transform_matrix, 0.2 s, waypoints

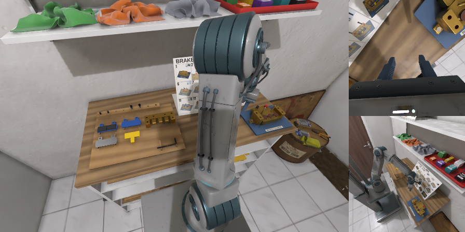R 391 -284 115, 0 -1 -100, -68 -73 0, 52. Base. Head -15 49. Camera -1 130 611, 64 -17 -75, -26 -96 0
matrix: 0.729 -0.685 0.003 0.391 -0.685 -0.729 -0.007 -0.284 0.007 0.003 -1.000 0.115; gripper: 0.052
base: 0.000 0.000 0.000
head: -0.266 0.848

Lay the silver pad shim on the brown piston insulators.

matrix: 0.866 -0.500 0.005 0.394 -0.500 -0.866 -0.008 -0.227 0.008 0.004 -1.000 0.111
head: -0.263 0.848
